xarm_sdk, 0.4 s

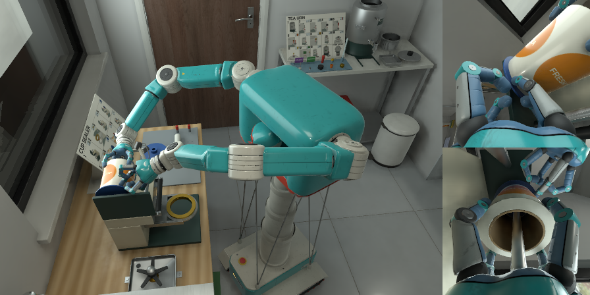R 612 -218 303, 41 91 1, 64 -30 71, 103, tips 0 -58 123, 58 0 124, 0 59 123, -58 0 123. L 624 -109 359, 88 -27 -39, -31 -95 -5, 4, tips 0 -2 122, 19 0 91, 0 -19 91, -19 0 91. Base. Camera 660 670 1190, -34 -63 -70, -87 49 -3
right.set_servo_cartesian([612.3, -218.4, 303.4, 88.9, -45.0, 156.6])
right.set_gripper_position(696)
right.move_thumb(0.0, -57.7, 123.4)
right.move_index(58.4, 0.0, 123.5)
right.move_middle(0.0, 59.1, 123.5)
right.move_ring(-58.1, 0.0, 123.4)
left.set_servo_cartesian([624.0, -108.6, 358.9, -173.3, -66.6, -24.2])
left.set_gripper_position(26)
left.move_thumb(0.0, -2.1, 122.0)
left.move_index(19.3, 0.0, 90.8)
left.move_middle(0.0, -19.3, 91.2)
left.move_ring(-19.3, 0.0, 90.8)
base.move(0.0, 0.0, 0.0)

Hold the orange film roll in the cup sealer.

right.set_servo_cartesian([613.5, -217.9, 302.6, 89.0, -45.1, 156.4])
right.set_gripper_position(595)
right.move_thumb(0.0, -41.1, 123.9)
right.move_index(33.5, -2.5, 122.5)
right.move_middle(0.0, 33.6, 122.5)
right.move_ring(-32.6, -2.0, 122.4)
left.set_servo_cartesian([626.6, -106.9, 354.7, -173.5, -66.3, -23.9])
left.set_gripper_position(68)
left.move_thumb(0.0, 4.4, 125.1)
left.move_index(19.4, 0.0, 90.7)
left.move_middle(0.0, -19.2, 91.0)
left.move_ring(-19.4, 0.0, 90.7)
